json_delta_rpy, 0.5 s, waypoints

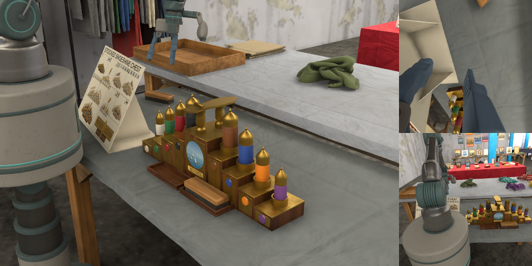R 557 174 945, -19 -9 -98, 89 -43 -13, 65. Base. Camera -52 -1373 1340, 39 84 -38, 90 -43 -3

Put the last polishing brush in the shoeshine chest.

{"arm": {"position": {"x": 47.3, "y": 161.5, "z": -69.4}, "rotation": {"roll": -3.3, "pitch": -3.9, "yaw": 35.1}}}
